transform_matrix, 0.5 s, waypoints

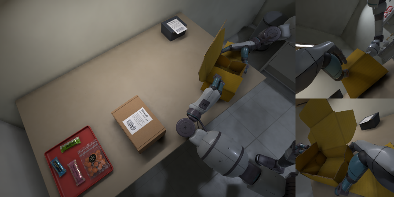R 702 -257 34, 7 87 -49, 100 -8 -1, 119, tips 21 -25 145, 30 143 144, 7 141 148. L 757 -53 113, -3 -95 -31, 23 30 -93, 25, tips 22 -35 151, 29 -78 152, 6 -84 153. Base. Camera 846 435 776, 22 -40 -89, -91 -41 -4
right matrix: 0.050 0.996 0.069 0.702 0.483 -0.085 0.872 -0.257 0.874 -0.010 -0.485 0.034; gripper: 0.119; thumb: 0.021 -0.025 0.145; index: 0.030 0.143 0.144; middle: 0.007 0.141 0.148
left matrix: -0.974 0.226 -0.026 0.757 0.094 0.296 -0.950 -0.053 -0.207 -0.928 -0.310 0.113; gripper: 0.025; thumb: 0.022 -0.035 0.151; index: 0.029 -0.078 0.152; middle: 0.006 -0.084 0.153
base: 0.000 0.000 0.000

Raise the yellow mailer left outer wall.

right matrix: 0.058 0.996 0.063 0.702 0.484 -0.083 0.871 -0.255 0.873 -0.021 -0.487 0.031; thumb: 0.021 -0.015 0.148; index: 0.030 0.138 0.146; middle: 0.006 0.134 0.150
left matrix: -0.971 0.239 -0.021 0.757 0.097 0.311 -0.945 -0.052 -0.219 -0.920 -0.325 0.107; gripper: 0.052; thumb: 0.021 -0.019 0.154; index: 0.029 -0.091 0.155; middle: 0.006 -0.091 0.155
